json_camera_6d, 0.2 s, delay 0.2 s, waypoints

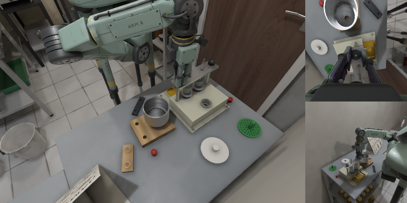R 95 -85 591, 5 62 78, -36 -72 59, 26. Base. Camera 609, -6 -62 -78
{"arm": {"position": [0.095, -0.085, 0.591], "rotation": [-0.932, 0.313, -0.184, -0.359, -0.720, 0.594], "gripper": 0.026}, "base": [0.000, 0.000, 0.000]}

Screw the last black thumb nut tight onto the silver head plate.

{"arm": {"position": [0.095, -0.085, 0.590], "rotation": [-0.699, 0.583, -0.414, -0.713, -0.524, 0.466], "gripper": 0.033}, "base": [0.001, 0.001, 0.000]}
